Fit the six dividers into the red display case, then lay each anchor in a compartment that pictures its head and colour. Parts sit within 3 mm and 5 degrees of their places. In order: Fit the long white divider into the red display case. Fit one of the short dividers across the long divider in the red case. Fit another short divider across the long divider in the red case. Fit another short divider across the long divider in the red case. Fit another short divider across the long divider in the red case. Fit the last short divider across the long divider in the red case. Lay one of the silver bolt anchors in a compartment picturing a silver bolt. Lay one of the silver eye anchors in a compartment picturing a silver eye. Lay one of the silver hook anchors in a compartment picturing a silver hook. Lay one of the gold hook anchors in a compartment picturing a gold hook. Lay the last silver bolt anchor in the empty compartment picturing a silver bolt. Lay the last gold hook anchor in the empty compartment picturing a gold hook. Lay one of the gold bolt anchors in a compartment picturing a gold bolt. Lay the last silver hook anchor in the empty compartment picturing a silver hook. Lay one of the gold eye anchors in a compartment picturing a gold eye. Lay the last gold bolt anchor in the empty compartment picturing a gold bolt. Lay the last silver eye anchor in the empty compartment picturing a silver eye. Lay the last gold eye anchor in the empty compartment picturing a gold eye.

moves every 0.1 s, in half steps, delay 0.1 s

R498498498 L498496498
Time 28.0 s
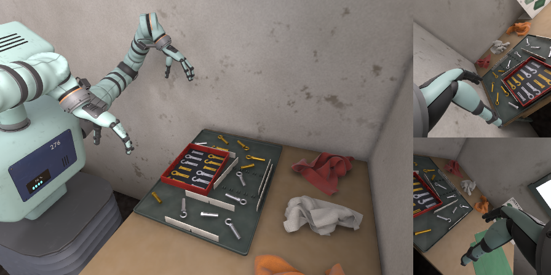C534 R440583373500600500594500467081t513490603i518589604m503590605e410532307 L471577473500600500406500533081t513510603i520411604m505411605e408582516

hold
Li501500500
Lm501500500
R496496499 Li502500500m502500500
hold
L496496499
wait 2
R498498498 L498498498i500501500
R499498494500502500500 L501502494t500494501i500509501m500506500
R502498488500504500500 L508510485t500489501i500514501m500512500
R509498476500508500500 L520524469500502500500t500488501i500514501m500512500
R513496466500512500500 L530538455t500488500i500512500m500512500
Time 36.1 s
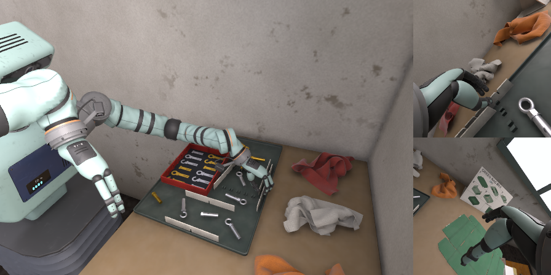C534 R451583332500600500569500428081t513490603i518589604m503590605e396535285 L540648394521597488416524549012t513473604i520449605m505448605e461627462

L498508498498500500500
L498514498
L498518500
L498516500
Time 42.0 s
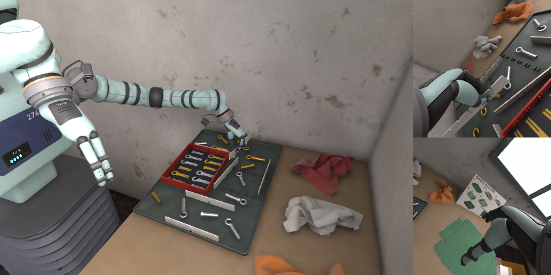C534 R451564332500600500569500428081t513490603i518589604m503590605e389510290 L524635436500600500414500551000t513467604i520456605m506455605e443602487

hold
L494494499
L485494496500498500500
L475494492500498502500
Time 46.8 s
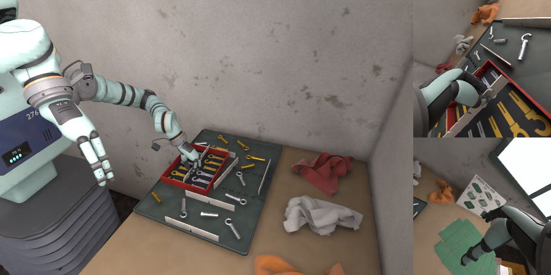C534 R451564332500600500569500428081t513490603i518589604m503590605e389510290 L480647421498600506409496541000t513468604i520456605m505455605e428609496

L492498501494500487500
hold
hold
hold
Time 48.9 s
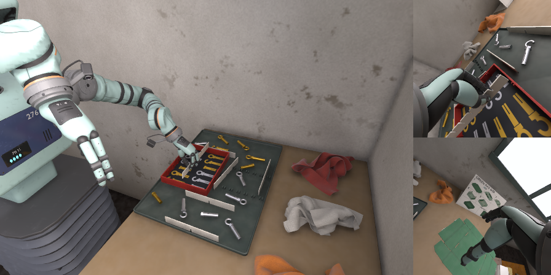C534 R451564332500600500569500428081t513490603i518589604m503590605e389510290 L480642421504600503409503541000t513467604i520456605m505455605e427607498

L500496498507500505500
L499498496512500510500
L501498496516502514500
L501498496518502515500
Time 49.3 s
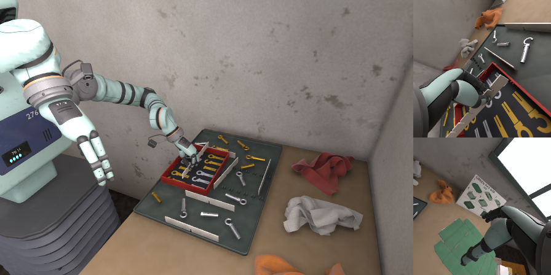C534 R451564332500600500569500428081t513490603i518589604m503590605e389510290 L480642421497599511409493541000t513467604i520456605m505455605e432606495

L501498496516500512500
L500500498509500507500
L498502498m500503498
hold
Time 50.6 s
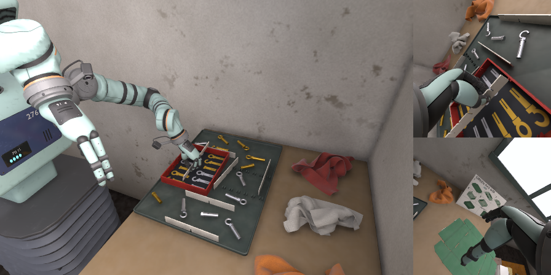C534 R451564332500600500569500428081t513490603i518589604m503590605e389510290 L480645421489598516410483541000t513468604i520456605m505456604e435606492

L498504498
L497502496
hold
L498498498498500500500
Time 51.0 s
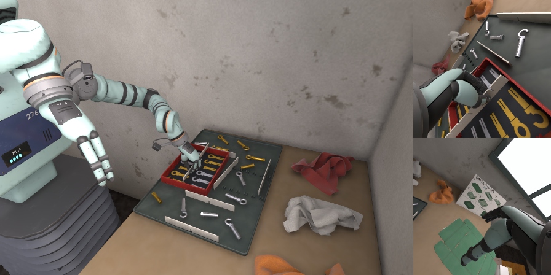C534 R451564332500600500569500428081t513490603i518589604m503590605e389510290 L480646421489598516410483541000t513468604i520456605m505456604e434607492

L498498498496500501500
L498498500
L498498500
L500498500
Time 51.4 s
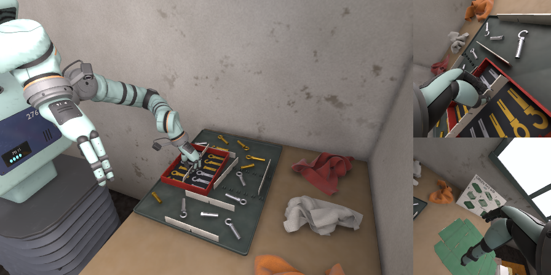C534 R451564332500600500569500428081t513490603i518589604m503590605e389510290 L480647421488598514410484541000t513468604i520456605m505456604e434607492

L504500497
L504500497500500498500
L502498498497500494500
L496498501494500487500
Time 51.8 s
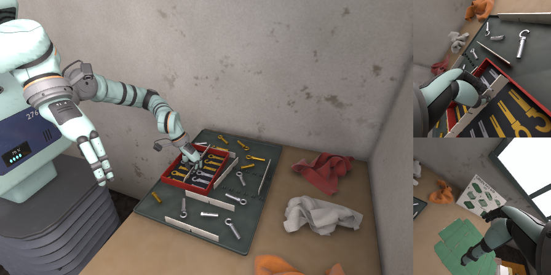C534 R451564332500600500569500428081t513490603i518589604m503590605e389510290 L481647421490599513410486541000t513468604i520456605m505456605e433607492

L492498503491500479500
L488498504491500477500
L488498504491500479500
L492498501494500487500e475516508
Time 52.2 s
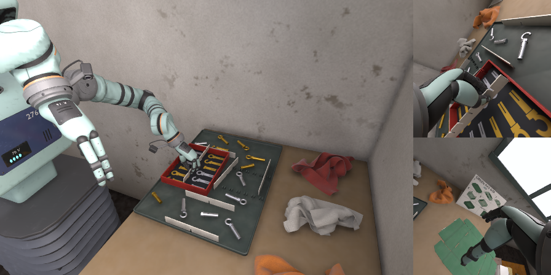C534 R451564332500600500569500428081t513490603i518589604m503590605e389510290 L480647421505600506409502542000t513467604i520456605m505456605e426610496

Le490510499
hold
hold
L496510501499500492500
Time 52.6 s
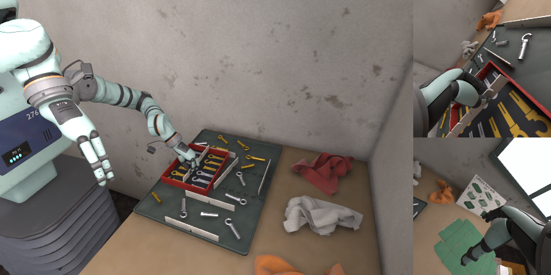C534 R451564332500600500569500428081t513490603i518589604m503590605e389510290 L480647421507600505409505541000t513468604i520456605m505456605e424611496

L494518501498500484500
L494518501498500488500
L496514501
L498510500
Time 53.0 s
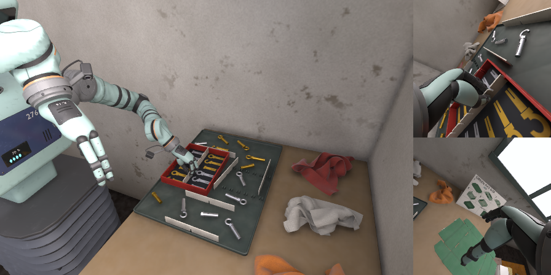C534 R451564332500600500569500428081t513490603i518589604m503590605e389510290 L479652421515599504410512541000t513468604i520456605m505456604e420614497

L500504498
hold
hold
Lt500496499i500501500m500502499
Lt500499500m500501500
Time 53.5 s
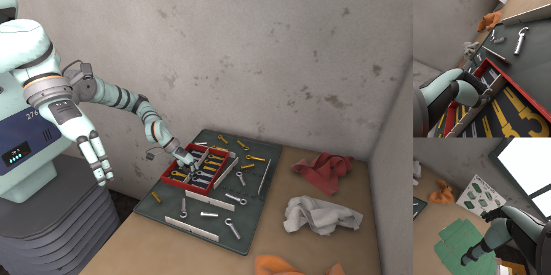C534 R451564332500600500569500428081t513490603i518589604m503590605e389510290 L480652421515599504410512541000t513468604i520456605m505455605e420615497

Lt500501500i500499500m500499500
Lt500501500
Lt500502500i500498500m500498500
L498498500t500502500i500497500m500497500
Lt500506500i500492500m500493500
Li500492500m500493500
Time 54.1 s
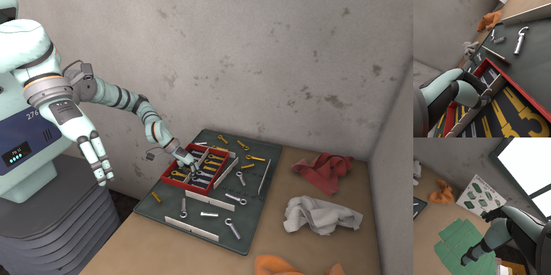C534 R451564332500600500569500428081t513490603i518589604m503590605e389510290 L480653421514599504410512541007t512471604i520452605m505452604e420615497

Lm500494501
hold
hold
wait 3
L498492498
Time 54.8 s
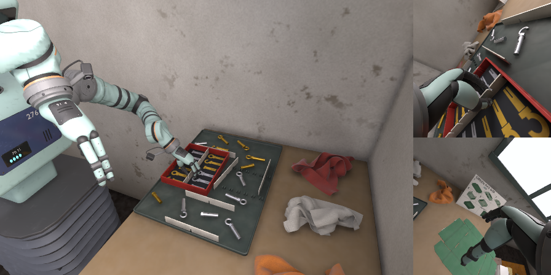C534 R451564332500600500569500428081t513490603i518589604m503590605e389510290 L480653421515599504410512541017t513475604i520446605m505446605e419615497

L498480498
L498468500
L500460500
L506458501
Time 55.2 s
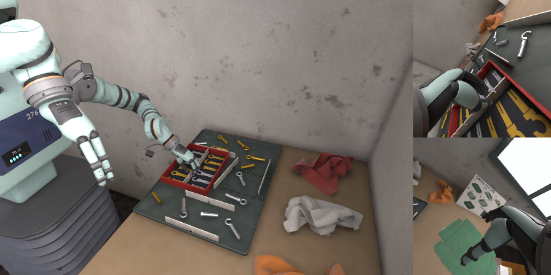C534 R451564332500600500569500428081t513490603i518589604m503590605e389510290 L480647421515599504410512541017t513475604i520446605m505446605e421613497

L530472512501504504500
L558488520499508506500
L585496530497510508500
L605496537498512510500
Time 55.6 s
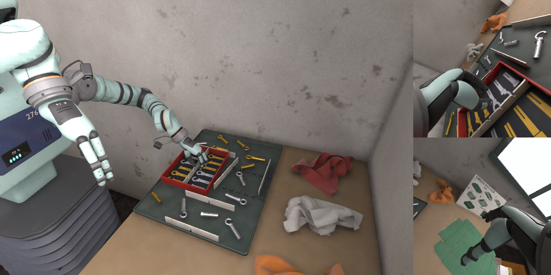C534 R451564332500600500569500428081t513490603i518589604m503590605e389510290 L492644425510599503411508546017t513475604i520446605m505446605e428606498

L611494540498514510500
L611494540498514510500
L594502535497510508500
L570510524499508506500
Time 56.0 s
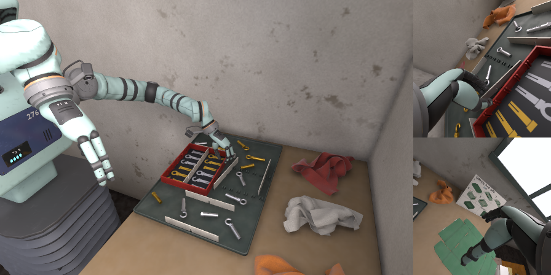C534 R451564332500600500569500428081t513490603i518589604m503590605e389510290 L515644434501600500416501554017t513475604i520446605m505446605e438599493

L538514513
L513514504
L500508502
hold
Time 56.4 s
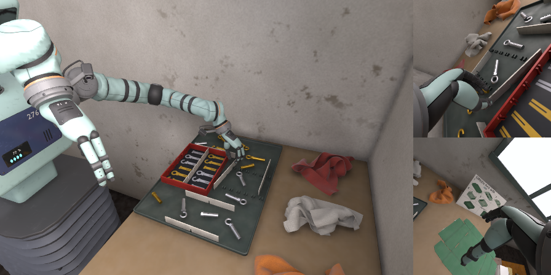C534 R451564332500600500569500428081t513490603i518589604m503590605e389510290 L521648436500600500417500556017t513475604i520446605m505446605e441600490

hold
hold
hold
L498502498500502500500
L497506496
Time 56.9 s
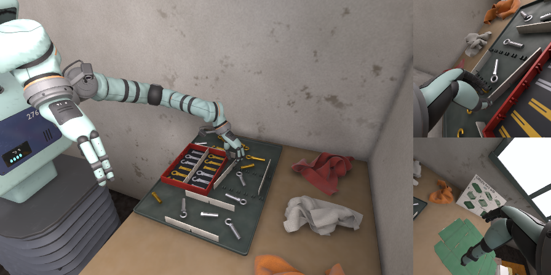C534 R451564332500600500569500428081t513490603i518589604m503590605e389510290 L521648436500600500417500556017t513475604i520446605m505446605e441601490

L498512498
L498518498
L498516498
L498510500500500500500
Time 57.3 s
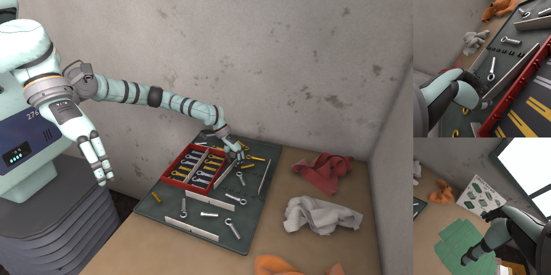C534 R451564332500600500569500428081t513490603i518589604m503590605e389510290 L521652436500600500417500556017t513475604i520446605m505446605e440603489

hold
hold
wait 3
L498494498
hold
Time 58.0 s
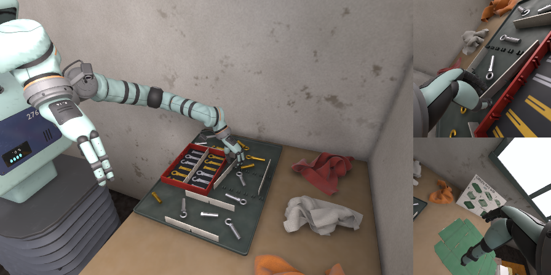C534 R451564332500600500569500428081t513490603i518589604m503590605e389510290 L521653436500600500417500556017t513475604i520446605m505446605e440603489

hold
L496496499
hold
Lt500497500i500503500m500503500
Lt500495500i500505500m500505500
Lt500495500i500505500m500505500
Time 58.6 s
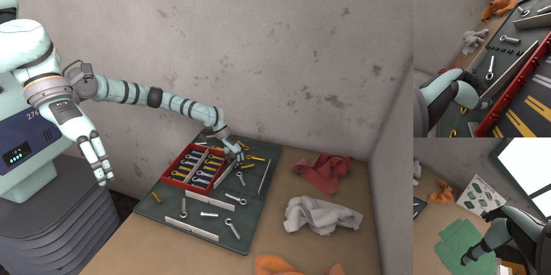C534 R451564332500600500569500428081t513490603i518589604m503590605e389510290 L521653436500600500417500556012t513473604i520448605m505448605e440603489

Lt500495500i500505500m500505500
Lt500496500i500505500m500505500
Lt500496500i500506500m500505500
Lt500496500i500506500m500505500
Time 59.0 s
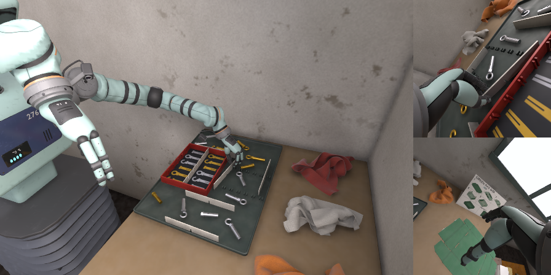C534 R451564332500600500569500428081t513490603i518589604m503590605e389510290 L521653436500600500417500556001t513468605i520454606m505454606e440603489

Lt500499500i500503500m500501500
Lt500499499i500501499m500500499
hold
Li500500499
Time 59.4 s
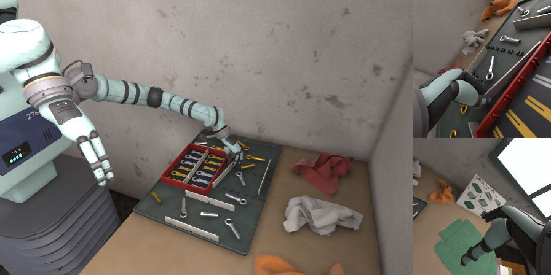C534 R451564332500600500569500428081t513490603i518589604m503590605e389510290 L521653436500600500417500556001t513469605i520456606m505455605e440603489

hold
L498496498
Lt501497499m500501499
Lt501495498i499502499m500502499
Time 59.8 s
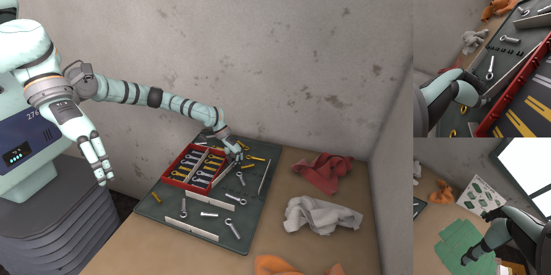C534 R451564332500600500569500428081t513490603i518589604m503590605e389510290 L521653436500600500417500556001t513468604i520455605m505455605e440603489

L498494498
L498480498
L498464500m500503499
L498450498
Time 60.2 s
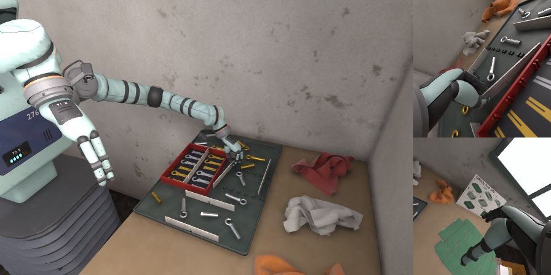C534 R451564332500600500569500428081t513490603i518589604m503590605e389510290 L521649436500600500417500556000t513467604i520455605m505455605e441601490

L495446497500502500500m500502499
L489462494500510502500
L482482488500520502500
L475492481500528502500
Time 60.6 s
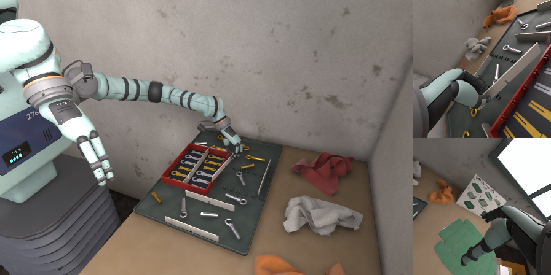C534 R451564332500600500569500428081t513490603i518589604m503590605e389510290 L519642434499600500422499563000t513467604i520455605m505456605e441598491

L470496478503534504500
L468496476503538504500
L468496476503538504500
L468496476503536504500
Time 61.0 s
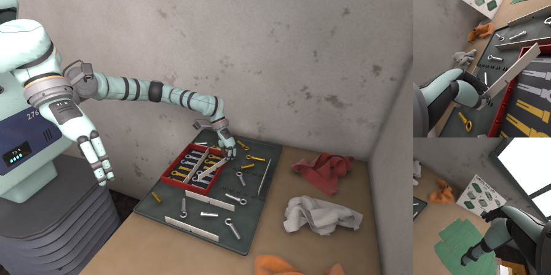C534 R451564332500600500569500428081t513490603i518589604m503590605e389510290 L513642429498600503442496581000t513467604i520455605m505456605e442597490

L468496476503538504500
L468496476505538503500
L468496476505538503500
L466496477505536503500e510510482
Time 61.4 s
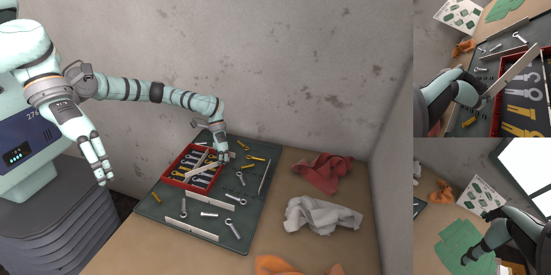C534 R451564332500600500569500428081t513490603i518589604m503590605e389510290 L506642425497600507468493594000t513467604i520455605m505456605e444598488

L466496475504536501500
L468496474502538502500
L468496476504538501500
L466498477504536501500
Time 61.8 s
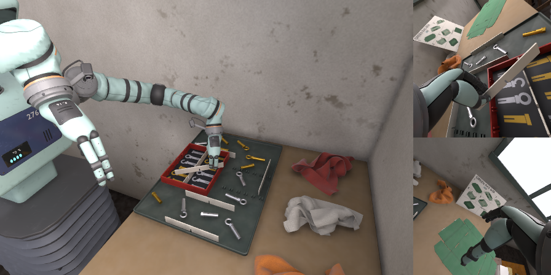C534 R451564332500600500569500428081t513490603i518589604m503590605e389510290 L499642420498599511496489599000t513467604i520455605m505456605e446599485

L466496475504536501500
L468496476504538501500
L468496476504538499500
L469498478504534499500
